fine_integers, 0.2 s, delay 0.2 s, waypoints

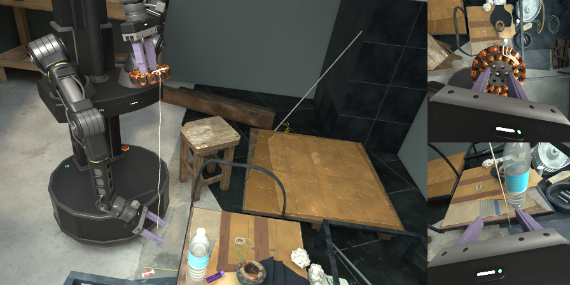R 491 6 156, 53 63 -57, 77 -64 0, 80. L 423 -2 840, 21 12 -97, 47 -88 0, 42. Camera 1296 -472 1212, -63 56 -54, 62 78 9
49121,574,15602,-22501,-10516,-11742,7992,42326,-177,83963,-29673,-7412,-3617,4160

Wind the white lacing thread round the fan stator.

49636,1228,15531,-22550,-10517,-11726,7991,42265,-131,84332,-29721,-7362,-3580,5637
